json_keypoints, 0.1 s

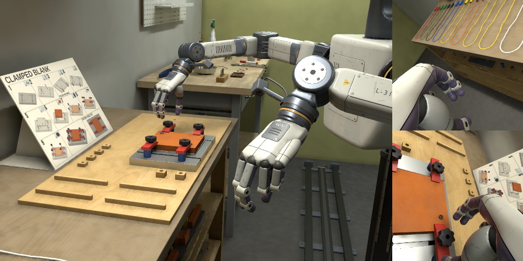R 542 -370 115, 3 2 -100, 83 56 4, 59, tips 15 10 124, 24 84 125, 7 84 125, -10 40 66, -21 39 59. L 505 413 166, 4 0 -100, -85 -53 -4, 32, tips 15 -23 124, 23 -70 126, 6 -70 125, -10 -40 66, -22 -39 59. Base. Camera 752 1081 494, -20 -94 -29, -98 20 3
{"right": {"points": [538.5, -372.8, 234.9, 509.2, -392.5, 113.6, 575.0, -348.4, 116.4], "thumb": [14.6, 9.6, 124.2], "index": [23.7, 83.6, 125.1], "middle": [6.5, 84.1, 124.8], "ring": [-9.5, 39.9, 65.5], "little": [-21.1, 39.2, 59.2]}, "left": {"points": [500.4, 412.5, 286.0, 483.1, 399.1, 165.1, 527.3, 426.6, 167.0], "thumb": [14.8, -23.3, 124.5], "index": [23.5, -70.4, 125.8], "middle": [6.2, -70.3, 125.4], "ring": [-10.0, -40.2, 65.7], "little": [-21.6, -39.4, 59.5]}, "base": [0.0, 0.0, 0.000]}

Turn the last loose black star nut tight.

{"right": {"points": [516.9, -396.4, 278.9, 487.9, -419.8, 158.0, 550.7, -370.1, 159.9], "thumb": [14.7, 9.1, 124.2], "index": [23.7, 84.0, 125.1], "middle": [6.6, 84.4, 124.7], "ring": [-9.6, 40.4, 65.4], "little": [-20.9, 39.2, 59.3]}, "left": {"points": [500.0, 412.4, 286.2, 483.0, 399.2, 165.3, 526.8, 426.5, 167.2], "thumb": [15.0, -23.3, 124.5], "middle": [6.2, -70.3, 125.5], "ring": [-10.0, -40.2, 65.8], "little": [-21.5, -39.6, 58.8]}}
